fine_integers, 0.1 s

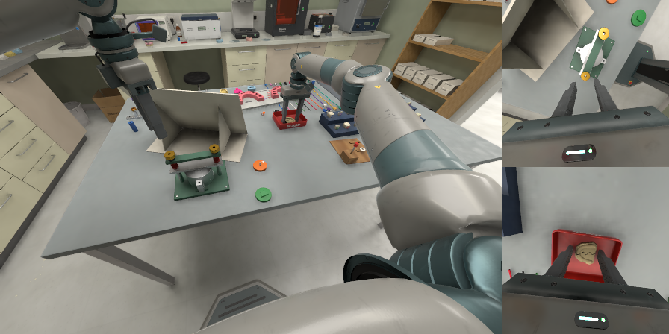R 792 -458 24, 0 0 -100, 7 100 0, 62. L 564 95 238, 0 0 -100, -90 -44 0, 44. Camera 132 -26 501, 64 -21 -74, -31 -95 0
79160,-45813,2416,-1154,-31384,-62,6213,56406,9469,23764,-26649,16631,19,4354

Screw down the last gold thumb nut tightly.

79137,-45850,4235,-1154,-31385,-63,6213,56386,9478,23782,-26648,16630,18,4354
